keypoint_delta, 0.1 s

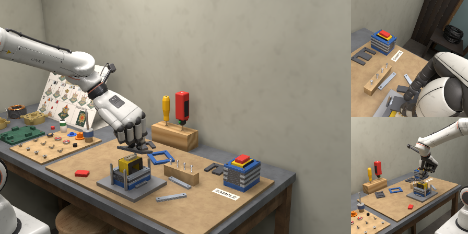R -139 534 1278, 12 96 25, 82 5 -57, 0, tips 19 53 177, 23 81 178, 9 64 89, -15 61 79, -31 60 72. Base. Camera 1496, -1 33 94, 100 2 0

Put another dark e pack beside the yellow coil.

R530498468491501499495501506t504520493i503480493m500499501r500500500l501499500 B500500500
